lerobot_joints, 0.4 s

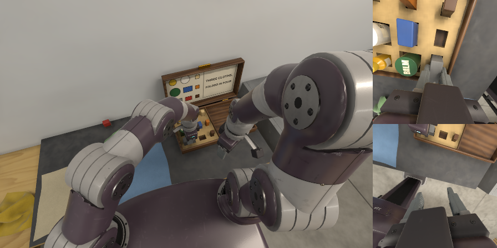R joints 12 -14 22 145 0 27 -41, 233 -226 256, 1 0 -100, 50 -87 1, 61. L joints -43 47 42 53 0 37 -43, 405 -132 57, 0 0 -100, -100 -7 0, 27. Torso joints 834. Base. Head -14 57. Camera 9 -19 836, 52 -13 -84, -25 -97 0
{"right_j1.pos": 11.8, "right_j2.pos": -13.8, "right_j3.pos": 21.8, "right_j4.pos": 144.6, "right_j5.pos": -0.4, "right_j6.pos": 27.0, "right_j7.pos": -41.4, "right_grip.pos": 65, "left_j1.pos": -42.9, "left_j2.pos": 47.1, "left_j3.pos": 41.9, "left_j4.pos": 53.3, "left_j5.pos": 0.0, "left_j6.pos": 37.3, "left_j7.pos": -42.8, "left_grip.pos": 29, "t1.pos": 834.1, "forward.pos": 0.0, "left.pos": 0.0, "turn_left.pos": 0.0, "pan.pos": -14.3, "tilt.pos": 57.3}

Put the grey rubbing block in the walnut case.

{"right_j1.pos": 11.7, "right_j2.pos": -13.8, "right_j3.pos": 21.8, "right_j4.pos": 144.6, "right_j5.pos": -0.4, "right_j6.pos": 27.0, "right_j7.pos": -41.4, "right_grip.pos": 65, "left_j1.pos": -42.9, "left_j2.pos": 48.6, "left_j3.pos": 41.8, "left_j4.pos": 52.5, "left_j5.pos": 0.0, "left_j6.pos": 36.6, "left_j7.pos": -42.8, "left_grip.pos": 24, "t1.pos": 834.1, "forward.pos": -0.1, "left.pos": 0.1, "turn_left.pos": 0.0, "pan.pos": -14.3, "tilt.pos": 57.3}
